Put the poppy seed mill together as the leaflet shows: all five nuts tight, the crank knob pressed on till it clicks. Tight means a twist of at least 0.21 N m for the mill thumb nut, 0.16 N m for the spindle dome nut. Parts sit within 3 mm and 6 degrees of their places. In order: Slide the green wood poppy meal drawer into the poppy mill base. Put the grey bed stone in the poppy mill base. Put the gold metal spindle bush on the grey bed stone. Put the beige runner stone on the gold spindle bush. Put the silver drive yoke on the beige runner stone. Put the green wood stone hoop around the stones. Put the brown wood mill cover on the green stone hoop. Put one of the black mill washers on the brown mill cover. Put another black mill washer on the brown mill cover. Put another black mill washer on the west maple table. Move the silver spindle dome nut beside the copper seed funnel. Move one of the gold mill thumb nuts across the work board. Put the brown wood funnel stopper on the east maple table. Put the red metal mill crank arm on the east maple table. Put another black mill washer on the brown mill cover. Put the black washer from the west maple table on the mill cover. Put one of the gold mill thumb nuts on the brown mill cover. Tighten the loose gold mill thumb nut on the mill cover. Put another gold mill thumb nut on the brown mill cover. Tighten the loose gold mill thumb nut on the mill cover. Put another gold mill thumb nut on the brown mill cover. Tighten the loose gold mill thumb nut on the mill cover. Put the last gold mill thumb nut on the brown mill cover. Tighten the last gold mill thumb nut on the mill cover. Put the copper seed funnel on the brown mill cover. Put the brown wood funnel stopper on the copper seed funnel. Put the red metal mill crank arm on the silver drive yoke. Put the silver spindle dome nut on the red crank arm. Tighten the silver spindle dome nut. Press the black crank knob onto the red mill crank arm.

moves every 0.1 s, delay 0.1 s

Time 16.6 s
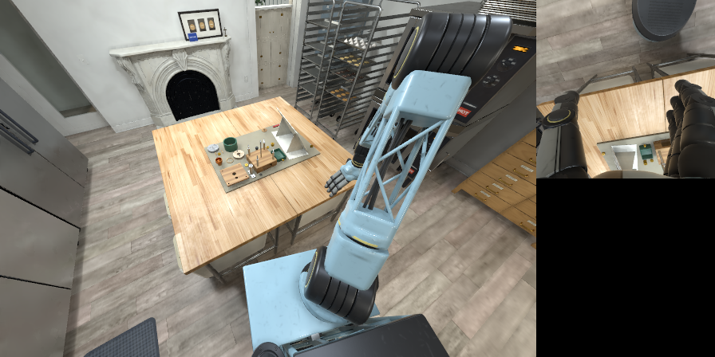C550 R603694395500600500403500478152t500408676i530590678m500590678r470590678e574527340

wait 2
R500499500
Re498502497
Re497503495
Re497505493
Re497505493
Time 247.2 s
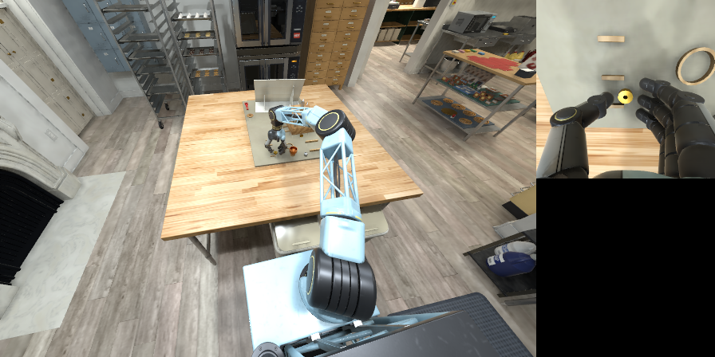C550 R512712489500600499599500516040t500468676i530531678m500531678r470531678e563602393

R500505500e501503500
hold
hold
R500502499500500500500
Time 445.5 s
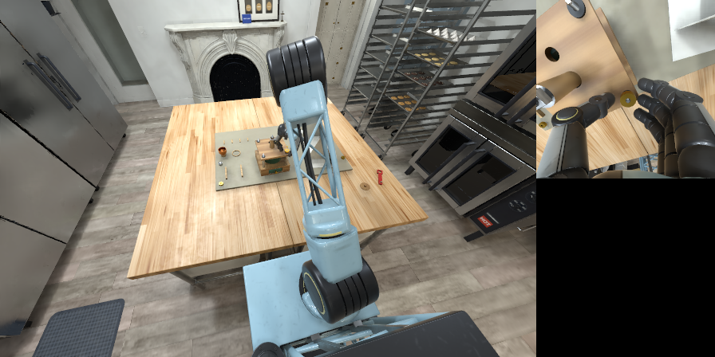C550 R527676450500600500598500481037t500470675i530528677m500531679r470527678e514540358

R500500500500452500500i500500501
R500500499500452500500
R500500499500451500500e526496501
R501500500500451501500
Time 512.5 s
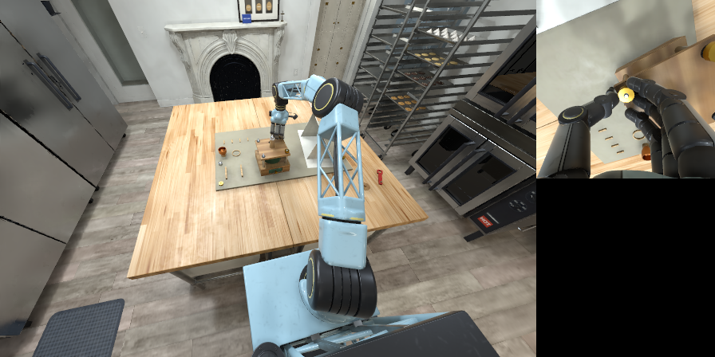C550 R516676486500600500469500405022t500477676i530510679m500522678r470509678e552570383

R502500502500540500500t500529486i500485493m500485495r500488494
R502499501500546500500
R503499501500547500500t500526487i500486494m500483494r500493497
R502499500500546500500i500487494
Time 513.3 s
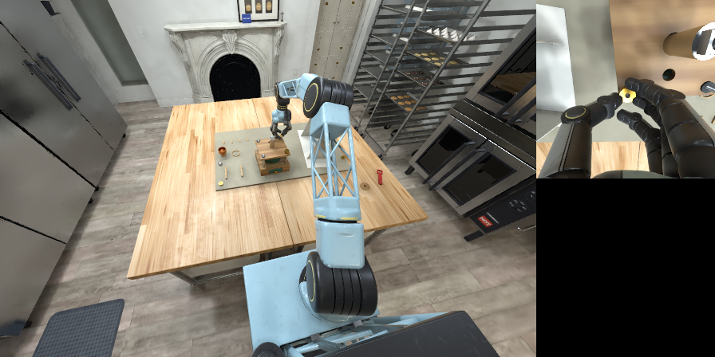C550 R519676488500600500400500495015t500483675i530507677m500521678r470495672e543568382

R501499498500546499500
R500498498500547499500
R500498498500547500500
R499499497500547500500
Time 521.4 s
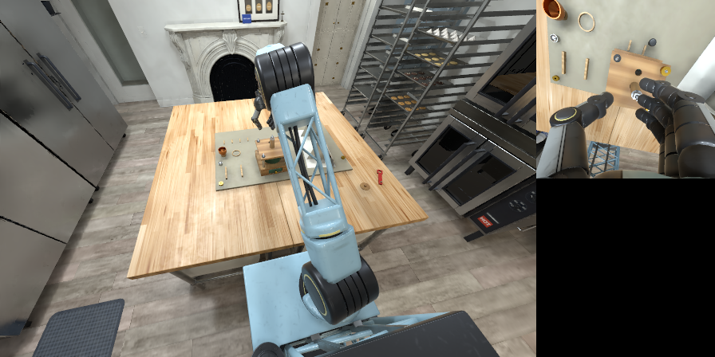C550 R494647466500600500588500548040t500467676i530531678m500531678r470530678e508542357

R463524472500461500500
R462525473500461500500
R462525473500462500500
R462525472500462501500
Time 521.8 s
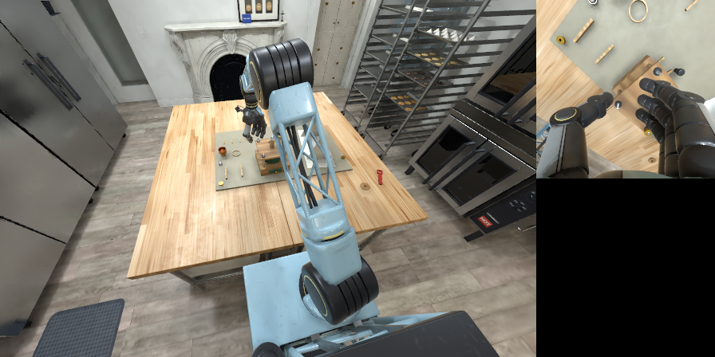C550 R478658454501600500547499588040t500467676i530531678m500531678r470530678e505539353

R462525473500462501500
R463524473500462500500
R462525473500462500500
R462525472500462500500
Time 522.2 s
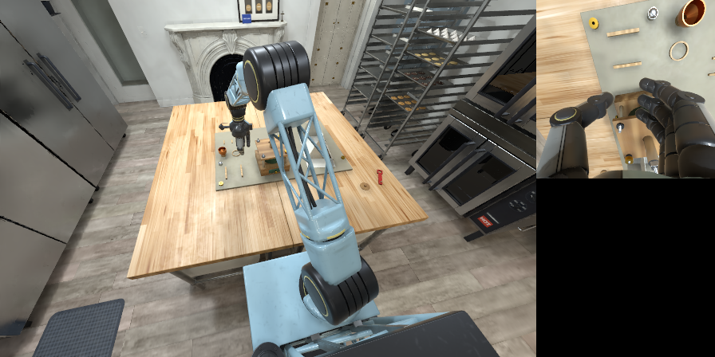C550 R462668443500600501492500600040t500467676i530531678m500531678r470530678e503540353

R463524473500462500500
R463525473500463500500
R463526473499463501500
R466527475499465501500
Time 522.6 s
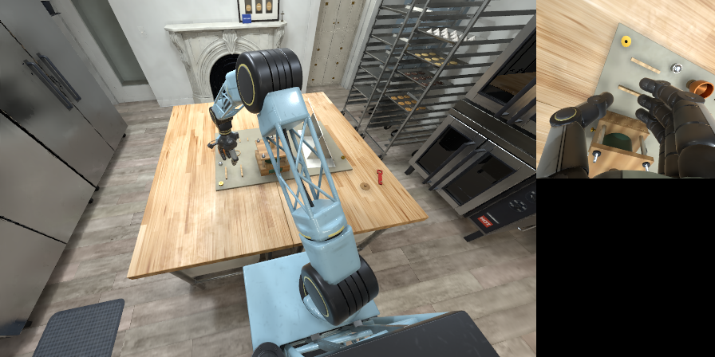C550 R446679431501600501440500580040t500467676i530531678m500531678r470530678e499543354

R470528477500468500500
R473530480500473500500
R477531484500478501500
R485529489500484501500
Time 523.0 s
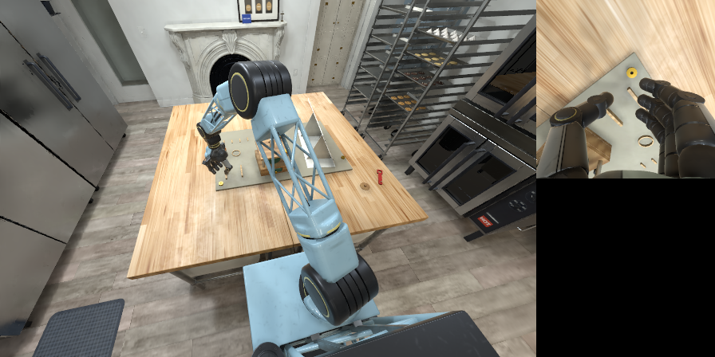C550 R432691421501600500410501543040t500467676i530531678m500531678r470530678e494549358

R492525493500491501500
R496517497
R499508499
R501501500501500500500
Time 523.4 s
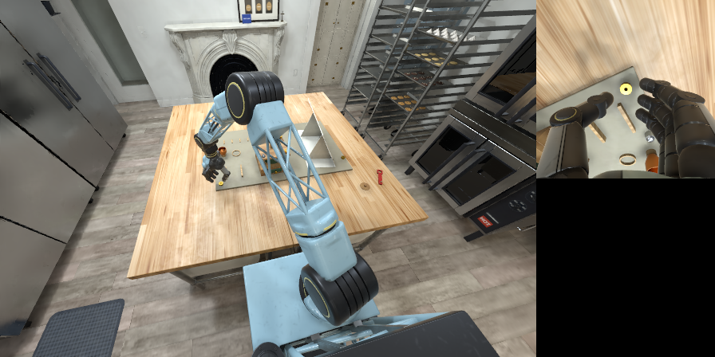C550 R428702418500600500404500528040t500467676i530531678m500531678r470530678e491555361

hold
R500499500500500500500
hold
hold
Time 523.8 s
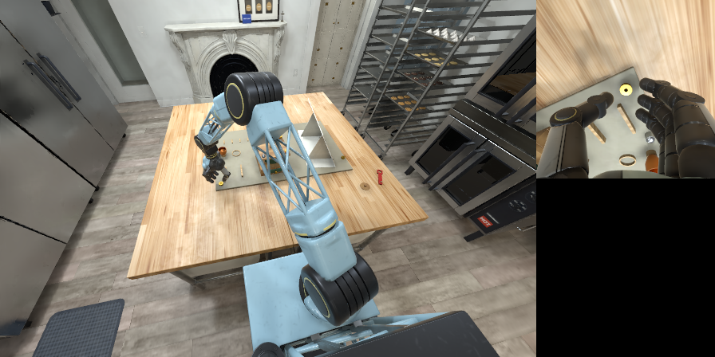C550 R428702418500600500404500528040t500467676i530531678m500531678r470530678e490555361

hold
R500509500500493500500
R500518501500486500500
R500524501500486500500
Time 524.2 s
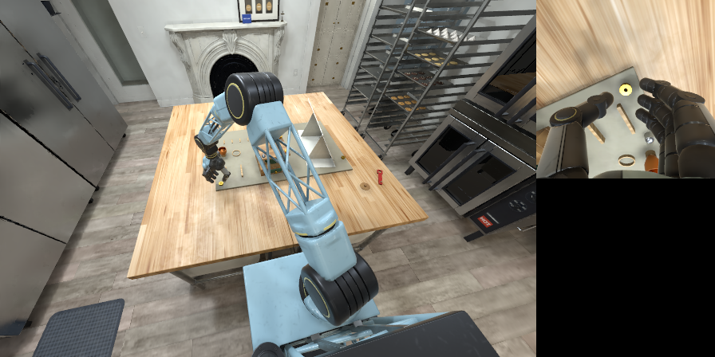C550 R428703418500600500403500524040t500467676i530531678m500531678r470530678e491556362

R500523501500489500500
R500518500500493500500
R501512500
R501506500
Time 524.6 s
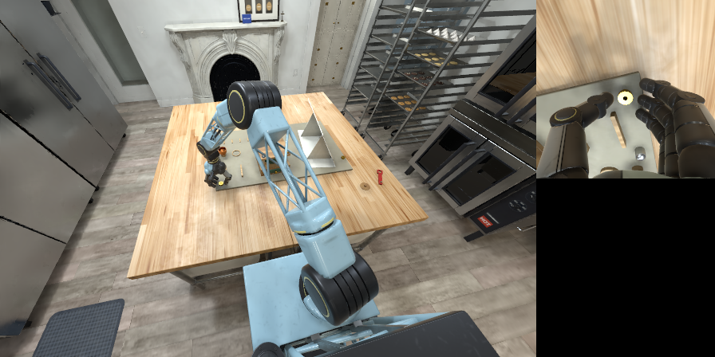C550 R427712418501600500400501508040t500467676i530531678m500531678r470530678e490562366

hold
hold
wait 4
Rt500503500i500497500m500496500r500497500
Rt500507500i500493500m500493500r500493500
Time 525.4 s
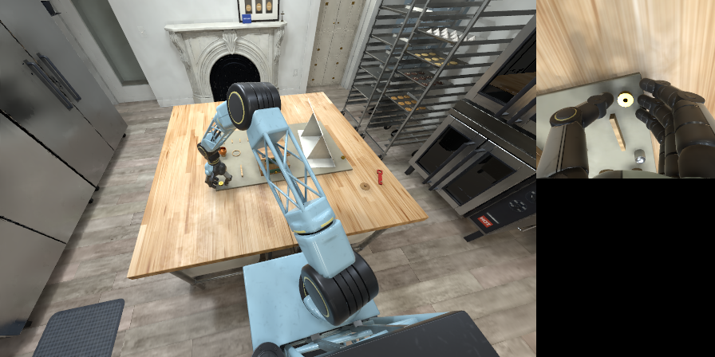C550 R427714418500600500400500507040t500467676i530531678m500531678r470530678e490563366

Rt500510500i500490500m500490500r500490500
R501502500t500505500i500495500m500494500r500495500
Rt500505500i500495500m500493499r500495500
Rt500499500m500493499
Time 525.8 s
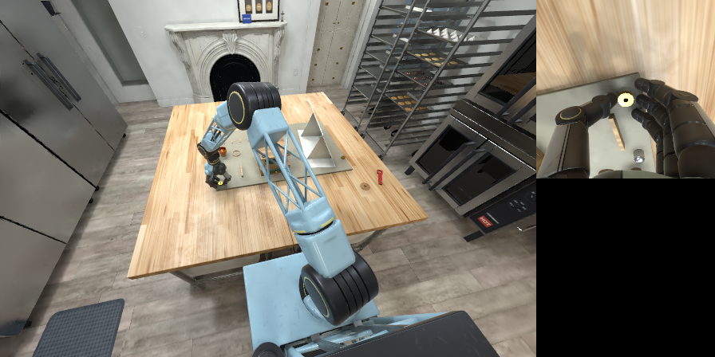C550 R427713418500600500400500507031t500474676i530523678m500528679r470522678e490563366

Rr500498500
Rt500501500i500501500m500499500
Rt500505499i500499499m500498499r500498499
Rt500509497i500496498m500495498r500496498
Rt500511496i500495498m500493498r500495498
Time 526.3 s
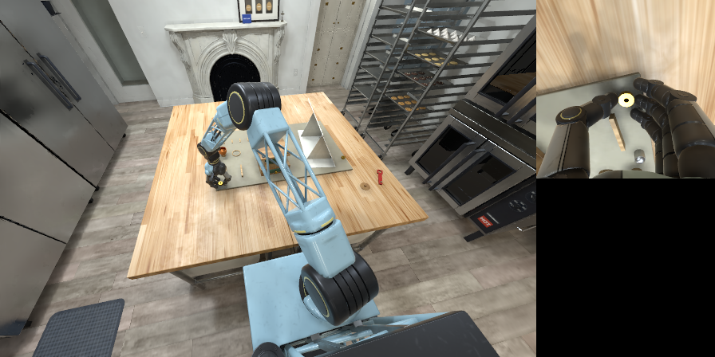C550 R427713418500600500400500507026t500476676i530521678m500525678r470520678e490563366

Rt500509497i500496499m500492498
hold
Rm500491498r500498500
Ri500499500
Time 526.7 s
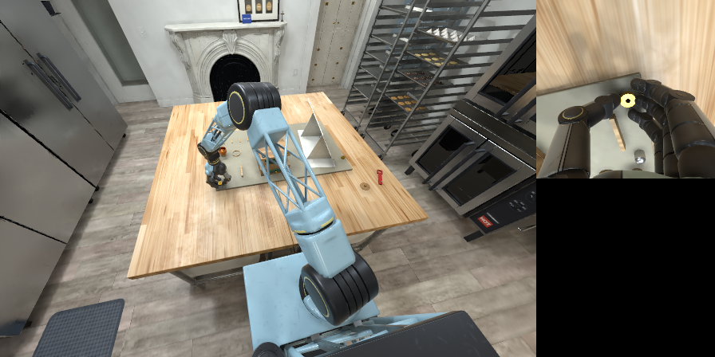C550 R427714418500600500400500507022t500480674i530515676m500526678r470515676e490563366

Rt500506498m500492498
hold
R501498500t500505499
R501492500t500504499r500501500
R504482502500497500500m500491498
R512474504500492500500t500504499i500501501
R524469509500484500500t500503499r500501501
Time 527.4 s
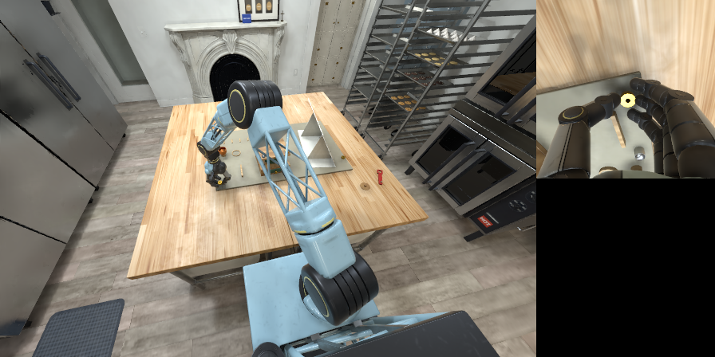C550 R428710418500600500400500506023t500480675i530515676m500526678r470515676e491561365

R535468513500476500500m500492498
R543468517500470500500t500503499m500494498
R546469517500468500500t500502499i500501500
R546469517499468500500t500502500m500495499r500501500
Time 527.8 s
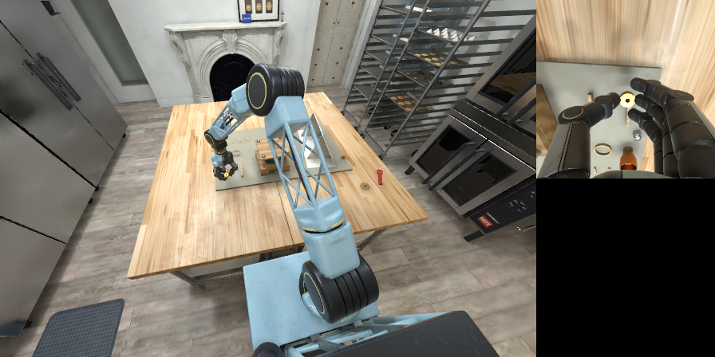C550 R441697423500600501404500473023t500479675i530516677m500525678r470516677e506552366

R546469517499468500500t500501500
R547469518500468500500m500494498
R547470517500468500500t500503499
R546469518500468500500
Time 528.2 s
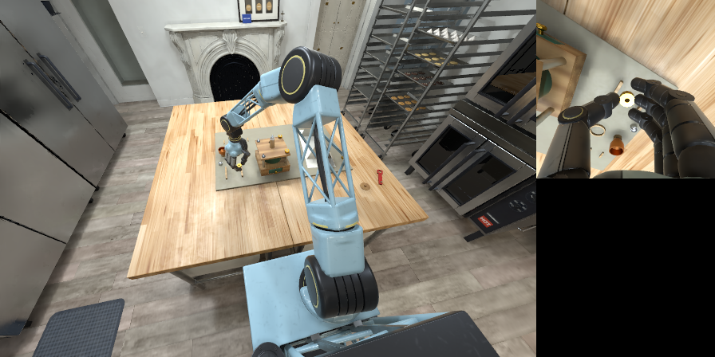C550 R461684431500600501427500432024t500478676i530517677m500525678r470516677e527545366

R545469518499469500500m500495499
R545471517500469499500
R544472516500469499500
R538480514500473500500e535501498
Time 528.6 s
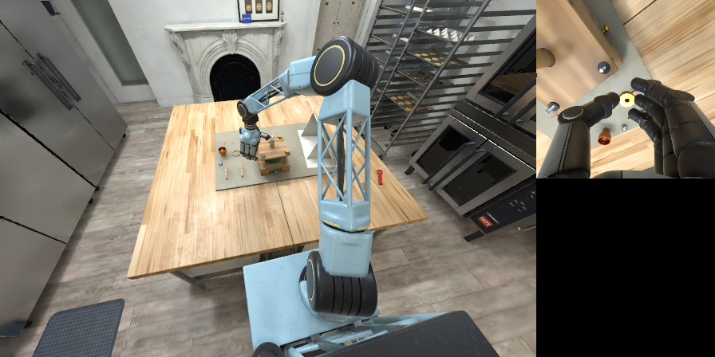C550 R480671438500600500465500406024t500478676i530517677m500525678r470517677e545542364

R528493511500481500500e526505502
R516502506500489500500
R505502502
hold
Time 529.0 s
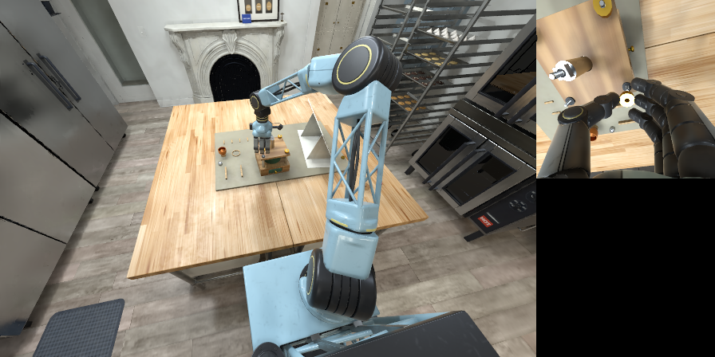C550 R492667442500600500495500400024t500478676i530517677m500525678r470517677e556542363

hold
hold
hold
hold
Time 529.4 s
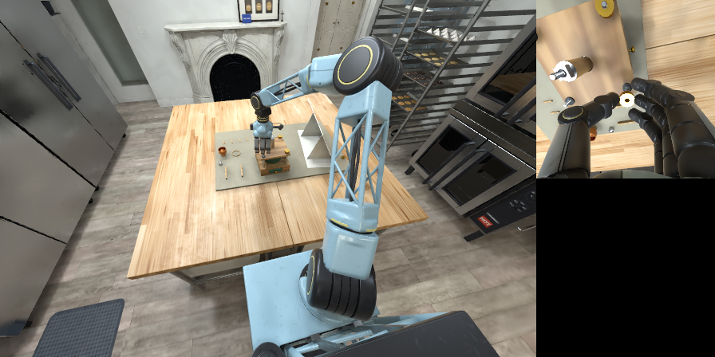C550 R493667443500600500496500400024t500478676i530517677m500525678r470517677e557543363

hold
R499506499
R499512498
R499513499
R500510500
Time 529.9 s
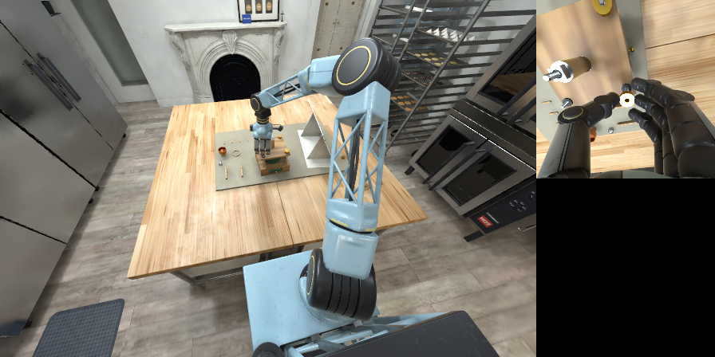C550 R492669442500600500495500400024t500478676i530517677m500525678r470517677e556543364

R501507499
R501506499
R500505500
hold
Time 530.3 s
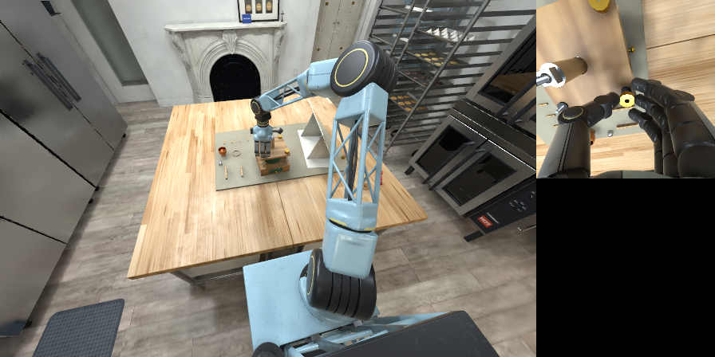C550 R493673442500600500495500400023t500478675i530517677m500524678r470517677e556545366

hold
hold
hold
hold
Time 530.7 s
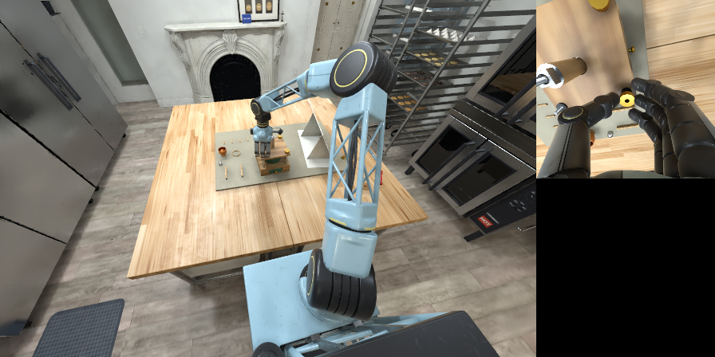C550 R492673442500600500495500400023t500478675i530517677m500525678r470517677e556545366

hold
R501501500
R501504500
R501506499
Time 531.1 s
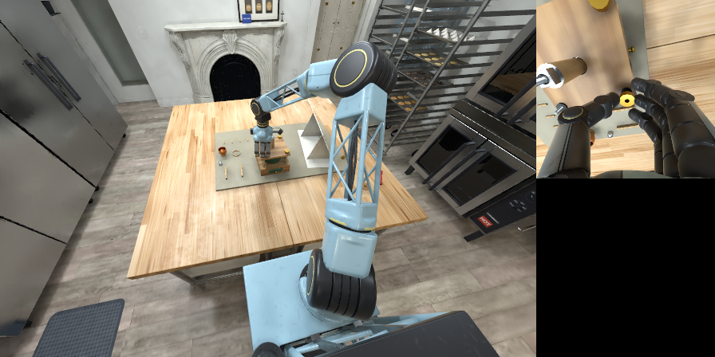C550 R492674442500600500495500400023t500478675i530517677m500525678r470517677e556545366

R501506499
hold
R500501500
hold
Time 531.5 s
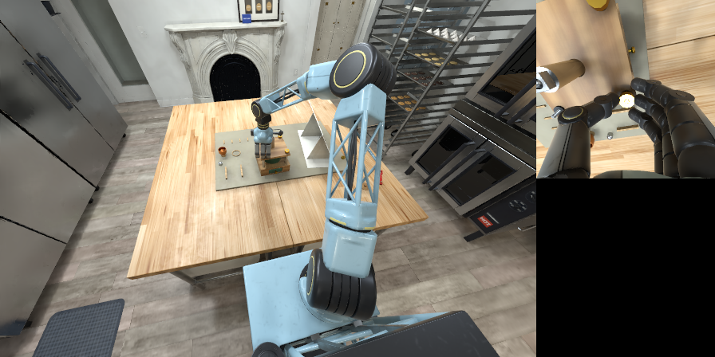C550 R493675442500600501495500400023t500478676i530517677m500524678r470517677e556546366

hold
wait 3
R500501499500506500500
R500501499500514500500
R499501499499528500500
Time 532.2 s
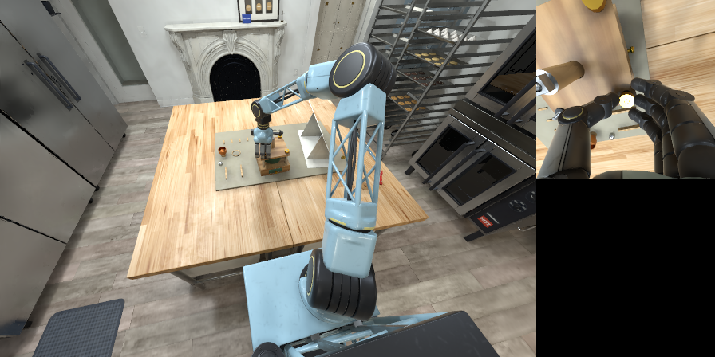C550 R493676442500600500489500401023t500478676i530517677m500524678r470517677e556546366

R499501500499541500500
R499500500500547499500t500504499
R499500499500549499500
R499500499500549500500
